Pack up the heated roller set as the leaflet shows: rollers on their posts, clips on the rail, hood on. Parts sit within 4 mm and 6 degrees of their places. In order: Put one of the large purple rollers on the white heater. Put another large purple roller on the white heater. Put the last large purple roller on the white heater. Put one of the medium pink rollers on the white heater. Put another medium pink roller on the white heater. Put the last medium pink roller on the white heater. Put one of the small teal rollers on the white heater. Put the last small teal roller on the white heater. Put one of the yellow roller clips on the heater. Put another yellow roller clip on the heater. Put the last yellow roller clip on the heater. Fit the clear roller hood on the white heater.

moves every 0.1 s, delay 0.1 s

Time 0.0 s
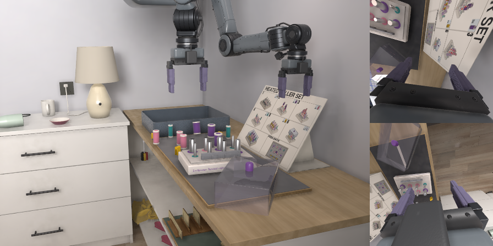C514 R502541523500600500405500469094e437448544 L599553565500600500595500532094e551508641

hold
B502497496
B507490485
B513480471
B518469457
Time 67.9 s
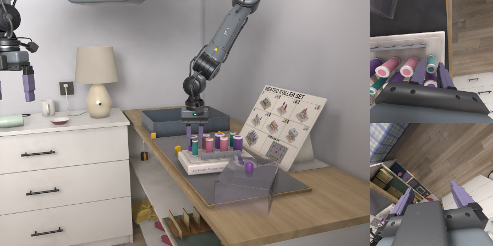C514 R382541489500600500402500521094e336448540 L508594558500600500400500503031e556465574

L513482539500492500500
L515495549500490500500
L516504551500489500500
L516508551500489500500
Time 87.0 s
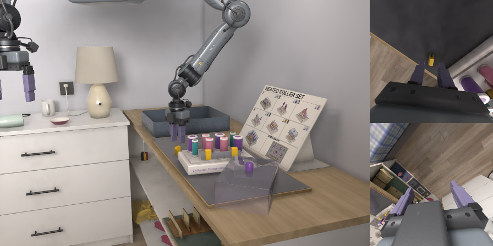C514 R382541489500600500402500521094e337448540 L492604596500600500574500433033e549479597

L500517499
L499518499500501500500
L500515500500501500466
L501510500
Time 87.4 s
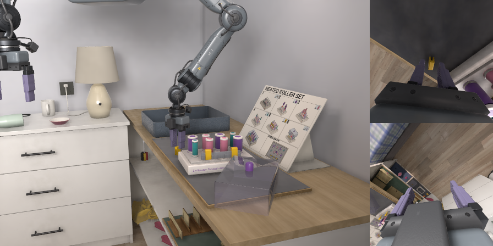C514 R382541489500600500402500521094e337448540 L492611596500600500573500432033e546483598

L500505500
hold
hold
hold
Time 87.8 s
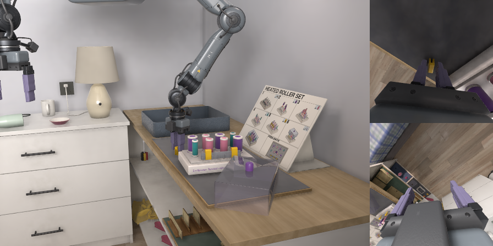C514 R382541489500600500402500521094e337448540 L492613596500600500573500432018e545484598

hold
hold
hold
L500482500500502500500
L501464499500505500500
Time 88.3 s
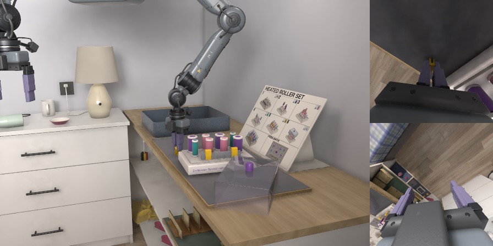C514 R382541489500600500402500521094e337448540 L492612596500600500573500432012e545484598

L506454495500508500500
L508450491500510500500
L514451485500511500500
L521457478500511500500
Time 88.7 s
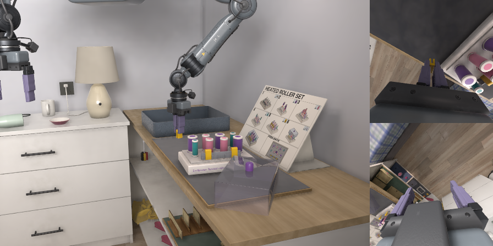C514 R382541489500600500402500521094e337448540 L495589592500600500562500422012e557467591

L528468470500511500500
L533480464500511500500
L536491461500511500500
L538497459500511500500
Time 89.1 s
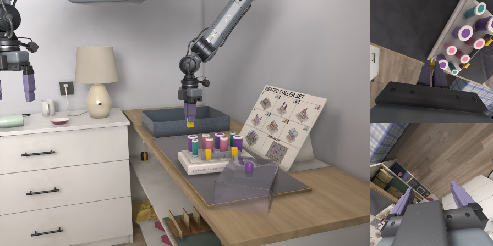C514 R382541489500600500402500521094e337448540 L507579580500600500550500413012e562454582

L538500460501511500500
L538503460501510500500
L536509461500510500500
L533516464500511500500
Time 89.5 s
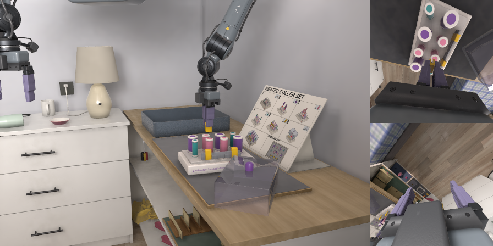C514 R382541489500600500402500521094e337448540 L525581559500600500534500406011e563446576

L524523474500509500500
L513526485500507500500
L505518495
L502506499499501499500
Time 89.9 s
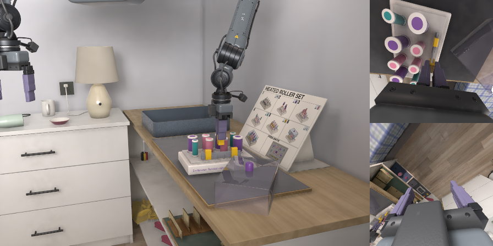C514 R382541489500600500402500521094e337448540 L532590552499600501524501403011e561453576

hold
hold
L499507501
L499514500
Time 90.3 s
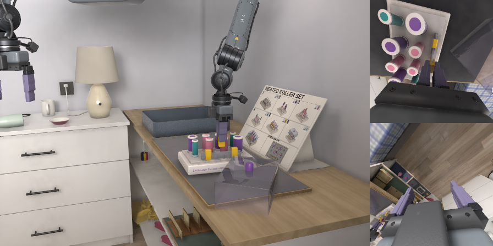C514 R382541489500600500402500521094e337448540 L532591552500600500523500403011e560454577

L499514500
L500511500500501500500
L500509500
L500509500
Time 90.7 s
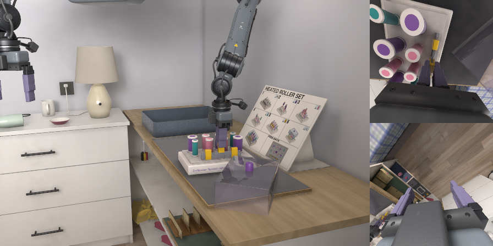C514 R382541489500600500402500521094e337448540 L532597552500600500522500403011e558461578

L500509500
L500509501
L499508500
L500506500500500500510
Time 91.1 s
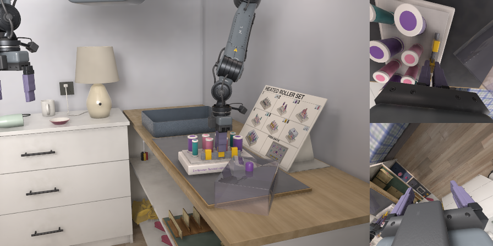C514 R382541489500600500402500521094e337448540 L532600552500600500522500403011e557463578

L500503500500500500508
hold
hold
hold
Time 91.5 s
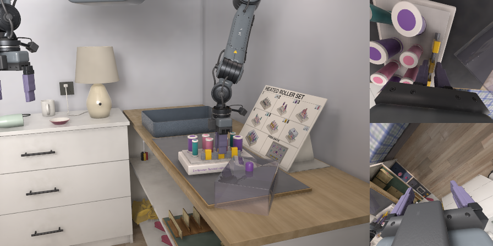C514 R382541489500600500402500521094e337448540 L532601552500600500522500403019e556465578

L500500500
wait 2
L500485500500500500524
L501470498
L505465489
L507468480
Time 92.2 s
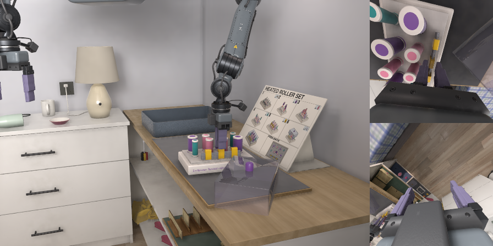C514 R382541489500600500402500521094e337448540 L533593551500600500522500403019e560456577

L511478467
L515489457
L515496454
L515498454
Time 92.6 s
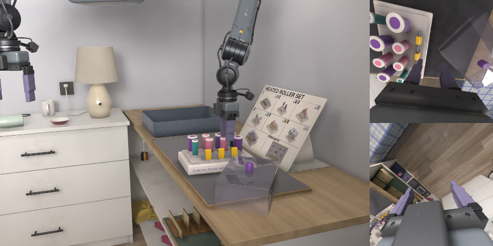C514 R382541489500600500402500521094e337448540 L538585535500600500522500403043e559455573

L515499454
L515500454
L515501454e484520477
L515503455
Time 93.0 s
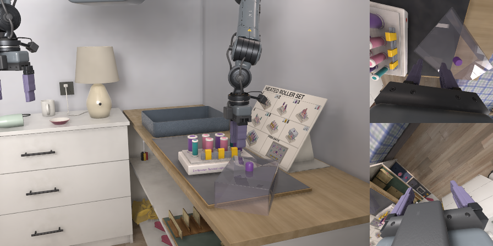C514 R382541489500600500402500521094e337448540 L544585515500600500523500403043e553463565

L513506463500500500500
L509510475
L505507487
L501502496
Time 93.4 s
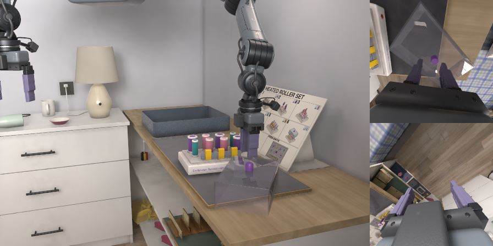C514 R382541489500600500402500521094e336448540 L548588501499600500523501403043e546470557

hold
hold
L500510499
L500520499
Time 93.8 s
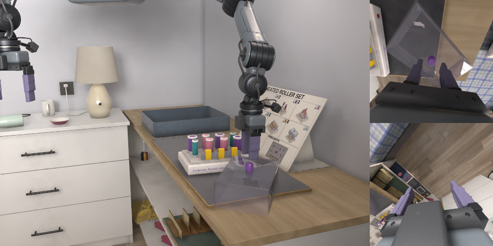C514 R382541489500600500402500521094e336448540 L549588500500600500523500403043e546470557

L498523500
L499519500500500500460
L500511499500500499460
L500505499500500499460
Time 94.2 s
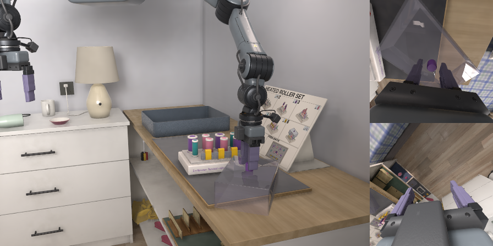C514 R382541489500600500402500521094e336448540 L548597500500600500523501403043e538477553

L501502500500500500460
L501501500500500500473
hold
hold
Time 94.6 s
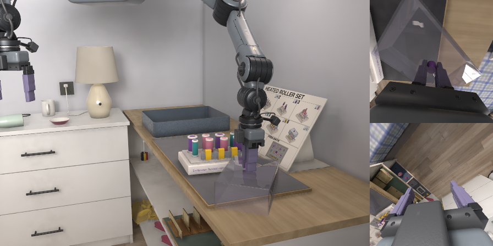C514 R382541489500600500402500521094e336448540 L548598500500600500523500403023e538477553

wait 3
L500485501500503500500
L500468501499507500500
L502455502499511500500
L499450506500514500500
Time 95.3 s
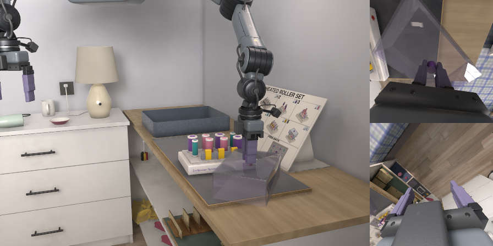C514 R382541489500600500402500521094e336448540 L548589500500600499515499401023e544473556

L496450513501515500500
L494455520501516501500
L491468531500516501500
L487482541500516500500
